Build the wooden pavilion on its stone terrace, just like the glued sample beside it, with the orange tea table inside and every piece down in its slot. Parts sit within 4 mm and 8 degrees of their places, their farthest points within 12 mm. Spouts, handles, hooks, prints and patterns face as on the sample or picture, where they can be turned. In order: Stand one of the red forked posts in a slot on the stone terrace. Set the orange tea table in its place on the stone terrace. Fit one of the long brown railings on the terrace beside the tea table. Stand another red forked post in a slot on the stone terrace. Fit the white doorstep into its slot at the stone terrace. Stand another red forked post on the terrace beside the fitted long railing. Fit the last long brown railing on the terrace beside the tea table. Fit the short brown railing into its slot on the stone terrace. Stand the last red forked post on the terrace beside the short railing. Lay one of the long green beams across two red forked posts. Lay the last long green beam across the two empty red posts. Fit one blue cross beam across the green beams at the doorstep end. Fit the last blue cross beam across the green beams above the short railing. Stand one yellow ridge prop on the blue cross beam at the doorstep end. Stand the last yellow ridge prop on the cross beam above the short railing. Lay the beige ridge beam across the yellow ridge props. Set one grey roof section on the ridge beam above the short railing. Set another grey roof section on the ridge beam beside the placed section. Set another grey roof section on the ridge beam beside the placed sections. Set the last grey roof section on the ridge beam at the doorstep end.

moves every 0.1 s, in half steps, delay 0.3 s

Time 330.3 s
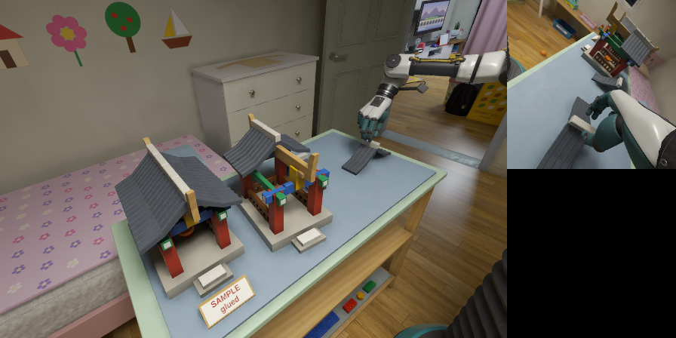C533 R602607455500600500418500443030t515524624i524569625m506569625r490540566l479539560e667540410

R501504496
hold
hold
Rt500505500i500495500m500495500
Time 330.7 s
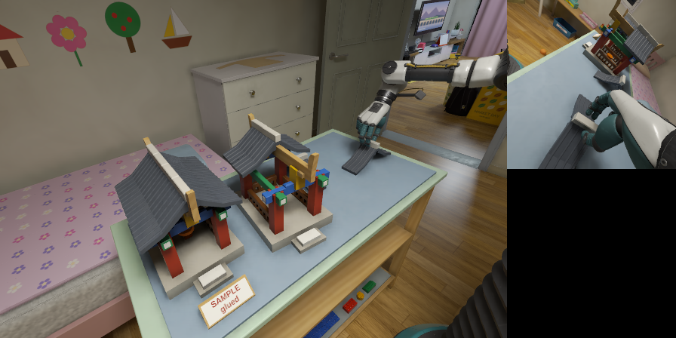C533 R602612455500600500418500443030t515524624i524569625m506569625r490540566l479539560e663541408

hold
R501496498i500495500m500495500
Rt500504500i500495500m500495500
Rt500504500i500495500m500495500
Ri500495500m500495500
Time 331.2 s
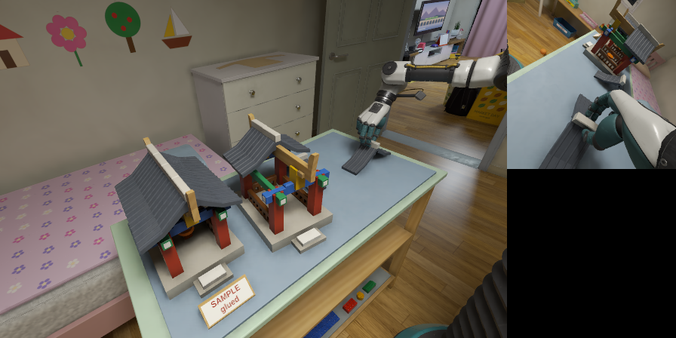C533 R602612455500600500418500443022t515528624i524565625m506565625r490540566l479539560e663541408

Rt500504500i500495500m500495500
Rt500501500i500499500m500499500
Rt501510497i499496498m500496498r500500499l500500499
Rt502520493i498492496m499492495r500500497l500500497
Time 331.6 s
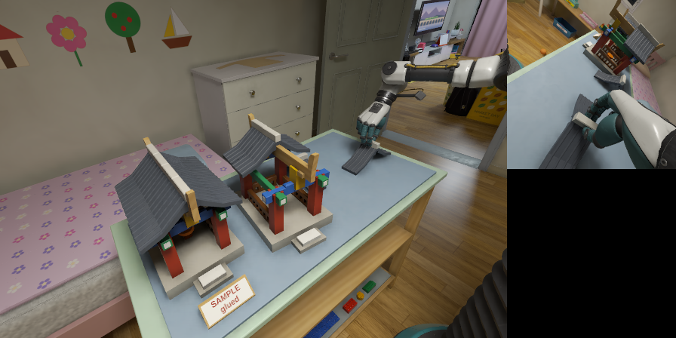C533 R602612455500600500418500443014t515531625i524560626m506560626r490540566l479539560e663541408

Rt503525490i498489495m499489494l501500497
R499490496t502523491i498489496r500500497
R499484496i498488496m499488495r500500497l501501498
R501476498l500500498
R503470497r500500497l500500498
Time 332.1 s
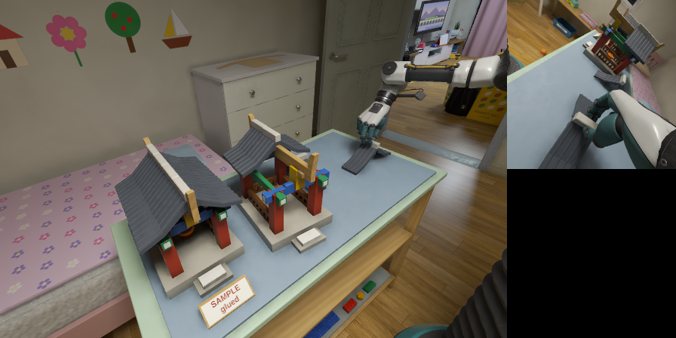C533 R602612455500600500418500443011t515533624i524559625m506559625r490540563l479539557e663541408

R501464498r500500497l500500498
R501466498
R501476496r500501497l500501498
hold
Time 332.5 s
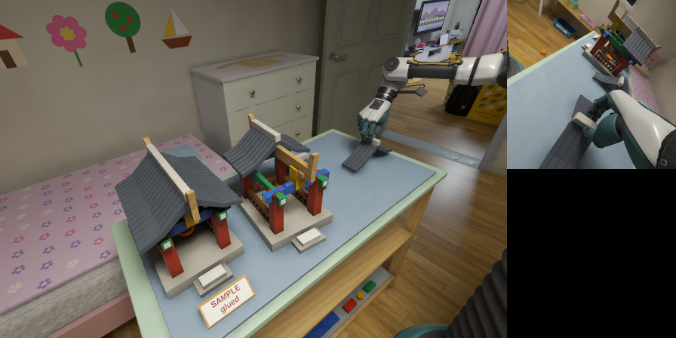C533 R602608455500600500418500443010t515533624i524559625m506559625r490540560l479540555e665541409

hold
R500496498r499501499l500501498
hold
hold
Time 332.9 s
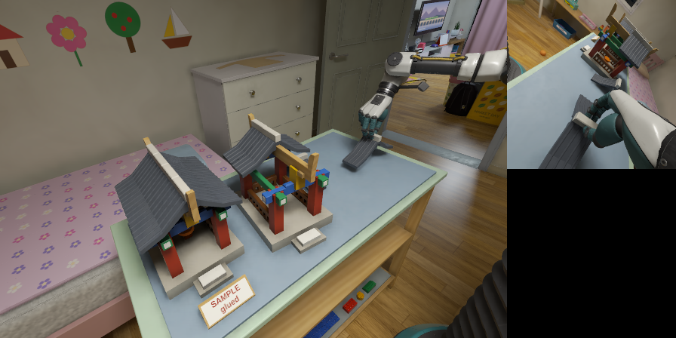C533 R602605455500600500418500443010t515533624i524559625m506559625r490541557l479541552e668539410

R490478484r500502499
R476462469
R459444453499500502500
R450434442
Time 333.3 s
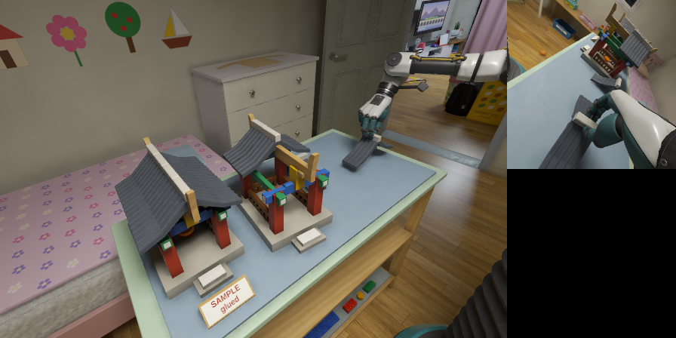C533 R602605455500600500418500443010t515533624i524559625m506559625r490542556l478542551e668539410

R443426436497500505500
R442426434
R439424431497502505500
R439424431
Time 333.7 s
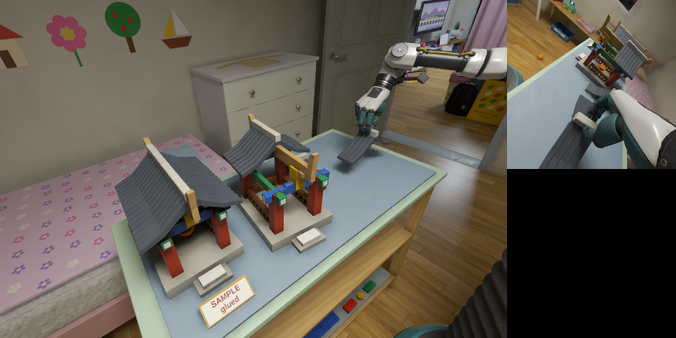C533 R593594446499600499418499443010t515533624i524559625m506559625r490543556l478542551e671540410

R437424431497502503500
R438428433497502503500
R435428432497500505500
R435430430
